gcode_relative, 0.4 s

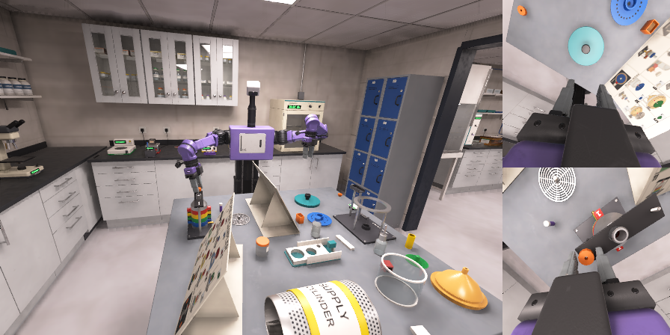R 626 -364 193, 7 20 -98, 94 -34 0, 36. L 449 300 312, -1 0 -100, 50 -87 0, 44. Base. Camera 1646 -266 646, -93 16 -32, 16 99 4

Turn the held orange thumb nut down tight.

T1 G91 G1 X-0.1 Y1.1 Z-1.0 A-8.6 B3.0 C-0.2 S36.4
